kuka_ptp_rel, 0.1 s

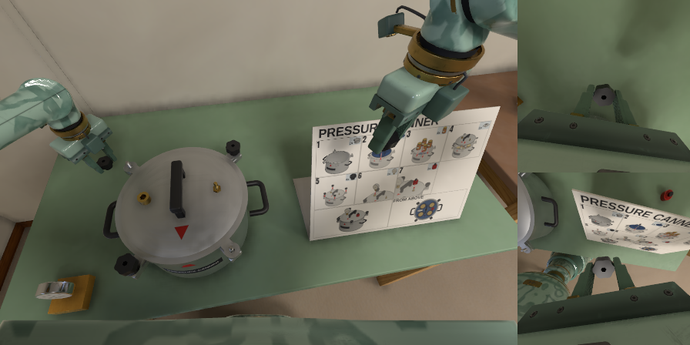R joints 93 49 -73 123 144 -131 -92, 388 -202 333, -1 -1 -100, 55 -84 0, 35. L joints 60 53 -64 76 101 -97 -70, 511 409 102, 0 0 -100, 88 -47 0, 35. Torso joints 356. Base. Head 0 56. Camera 131 0 620, 56 0 -83, 0 -100 0

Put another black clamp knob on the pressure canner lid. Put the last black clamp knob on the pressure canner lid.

R: PTP_REL {A1 -0.06, A2 0.10, A3 0.05, A4 0.01, A5 -0.02, A6 0.01, A7 -0.09}
R: GRIP(0.0)
L: PTP_REL {A1 0.03, A2 -0.01, A3 -0.03, A4 0.07, A5 -0.01, A6 -0.05, A7 0.11}
L: GRIP(0.0)
SET_base({forward -15.9, left 13.3, turn_left 0.01})
